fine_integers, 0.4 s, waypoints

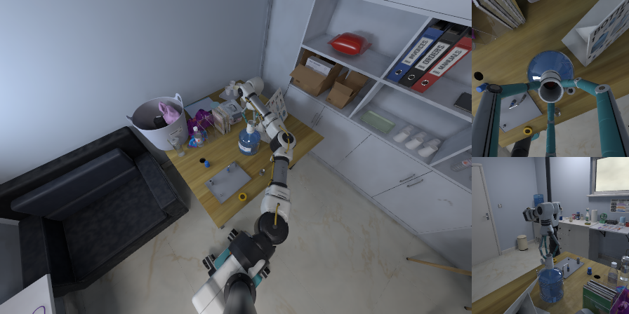R 568 -686 309, 1 -1 -100, -88 -48 0, 43, tips 0 -27 198, 26 14 199, -22 15 198. Base. Head -43 57. Camera 53 -62 1125, 39 -36 -85, -68 -73 0
56807,-68550,30924,27025,-15957,145,4295,0,-2731,19787,2624,1363,19870,-2237,1469,19790,0,0,0,-7503,10011

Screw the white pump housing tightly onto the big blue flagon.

56891,-68401,30936,23392,-20922,-24,4537,0,-2898,19721,2732,1494,19892,-2402,1588,19819,-12,-10,9,-7498,10012
